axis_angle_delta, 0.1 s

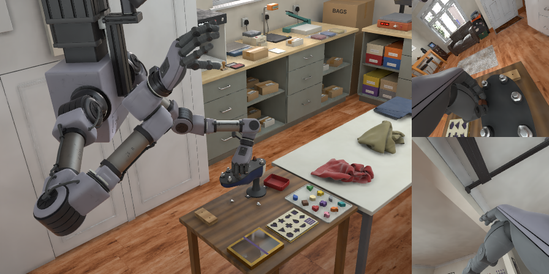R 451 -341 972, 96 26 11, 2 -44 90, 96, tips 15 -12 123, 26 105 124, 5 106 125, -16 106 122, -40 102 103. L 453 343 190, -1 1 -100, 39 92 0, 10, tips 15 -34 124, 21 -58 125, 5 -59 125, -11 -40 63, -27 -38 57. Base. Camera 556 -1279 1232, -13 88 -46, 99 11 -7

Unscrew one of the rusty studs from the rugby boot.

right position: 0.0 0.0 0.0; index: 0.0 0.0 0.0; ring: 0.0 0.0 0.0
left position: 0.0 0.0 0.0; rotation: -0.01 -0.02 1.00 22.7; gripper: 0.0; thumb: 0.2 -2.0 -0.7; index: -0.1 0.8 -0.3; middle: 0.0 1.1 -0.5; ring: 0.0 0.0 -0.2; little: 0.0 0.0 -0.2
base: 0.0 0.0 0.0
